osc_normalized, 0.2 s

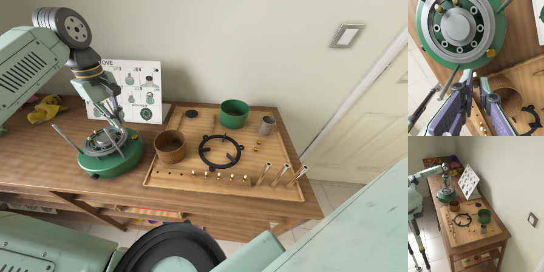R 686 44 201, -1 -1 -100, 55 -83 0, 10. Base. Head -28 46. Camera 227 -38 506, 61 -33 -72, -47 -88 0

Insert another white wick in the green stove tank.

[0.274, 0.196, -0.008, 0.007, -0.002, -0.150, 0.96, 0.000, 0.000, 0.000, 0.000, 0.000]
